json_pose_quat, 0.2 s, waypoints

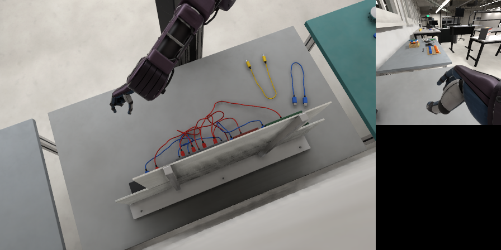R -79 -514 1050, 26 -61 -75, -93 -37 -2, 28, tips 12 11 104, 13 67 105, 6 37 63, -8 34 55, -18 33 50. Base. Camera 337 -712 2058, -16 26 -95, 87 48 -2
{"arm": {"position": [-0.079, -0.514, 1.050], "rotation": [0.189, 0.771, -0.529, 0.299], "gripper": 0.028, "thumb": [0.012, 0.011, 0.104], "index": [0.013, 0.067, 0.105], "middle": [0.006, 0.037, 0.063], "ring": [-0.008, 0.034, 0.055], "little": [-0.018, 0.033, 0.050]}, "base": [0.000, 0.000, 0.000]}

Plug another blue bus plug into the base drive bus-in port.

{"arm": {"position": [-0.080, -0.514, 1.033], "thumb": [0.013, 0.011, 0.104], "middle": [0.006, 0.037, 0.062], "little": [-0.018, 0.033, 0.049]}}
